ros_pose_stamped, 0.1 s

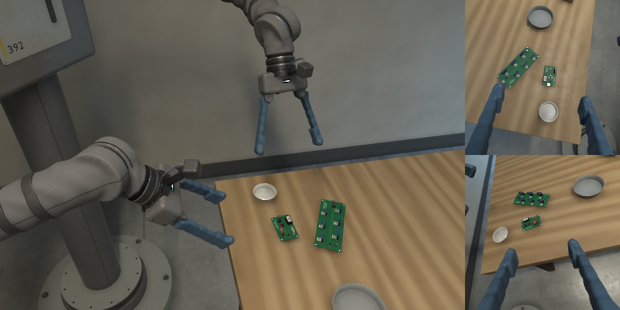R 617 -67 895, 47 53 -70, 63 -76 -16, 86. L 659 161 939, 35 -36 -86, -71 -70 0, 124. Camera 874 -463 1435, -39 67 -63, 86 50 0
right_pose: {position: {x: 0.6170, y: -0.0668, z: 0.8945}, orientation: {x: -0.879, y: -0.283, z: -0.331, w: 0.196}}
right_gripper: {position: 0.0860}
left_pose: {position: {x: 0.6588, y: 0.1612, z: 0.9392}, orientation: {x: 0.890, y: -0.374, z: 0.240, w: 0.100}}
left_gripper: {position: 0.1240}

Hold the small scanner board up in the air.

right_pose: {position: {x: 0.6481, y: -0.0104, z: 0.8618}, orientation: {x: -0.872, y: -0.314, z: -0.334, w: 0.171}}
left_pose: {position: {x: 0.6588, y: 0.1612, z: 0.9393}, orientation: {x: 0.890, y: -0.374, z: 0.240, w: 0.101}}
